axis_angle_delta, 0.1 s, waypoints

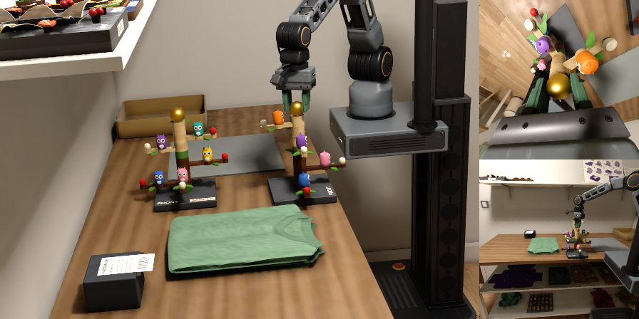R 337 370 1076, 0 0 -100, 91 -40 0, 38. Base. Camera 525 2159 1594, -1 -94 -34, -100 4 -8

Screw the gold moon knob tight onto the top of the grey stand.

position: 0.1 -0.1 -0.2; rotation: -0.64 0.19 0.74 0.4; gripper: 4.8
base: 0.0 0.0 0.0
